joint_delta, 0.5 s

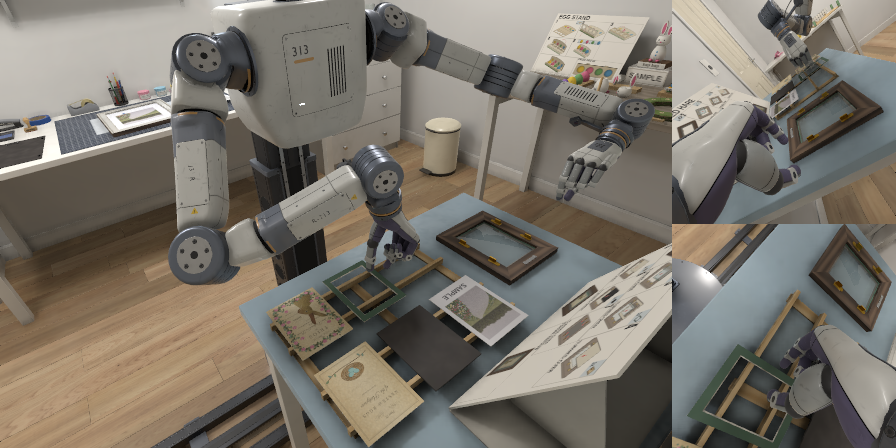R joints 36 25 -57 118 51 -99 -18, 369 -57 61, 0 -41 -91, 1 91 -41, 19, tips 15 23 125, 15 70 125, 6 44 75, -10 40 66, -21 39 59. L joints 41 58 -43 58 129 -94 -103, 498 391 98, -1 -42 -91, 2 91 -42, 18, tips 15 -24 124, 15 -70 125, 7 -43 74, -10 -40 66, -22 -39 59. Torso joints 726. Base. Camera 813 -448 571, -69 45 -57, 59 80 -7

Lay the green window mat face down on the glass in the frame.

R480515490483482536478501t500500500i500500500m500500500r500500500l500500500 L499501500501500500501499t500500500i500501500m500500500r500500499l501500500 B500500500
